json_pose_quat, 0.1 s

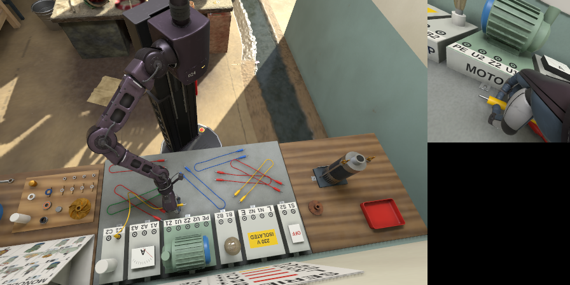R 411 -387 28, 25 22 -94, 75 -66 5, 2, tips 14 27 90, 16 46 92, 5 37 53, -8 34 48, -18 34 43. Base. Camera 623 -422 1026, -31 34 -89, 69 72 3
{"arm": {"position": [0.411, -0.387, 0.028], "rotation": [0.048, -0.898, -0.407, -0.162], "gripper": 0.002, "thumb": [0.014, 0.027, 0.090], "index": [0.016, 0.046, 0.092], "middle": [0.005, 0.037, 0.053], "ring": [-0.008, 0.034, 0.048], "little": [-0.018, 0.034, 0.043]}, "base": [0.000, 0.000, 0.000]}

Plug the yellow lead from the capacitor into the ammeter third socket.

{"arm": {"position": [0.408, -0.400, 0.059], "rotation": [-0.029, -0.872, -0.469, -0.136], "gripper": 0.000, "thumb": [0.017, 0.040, 0.084], "index": [0.018, 0.033, 0.084], "ring": [-0.008, 0.035, 0.047]}}
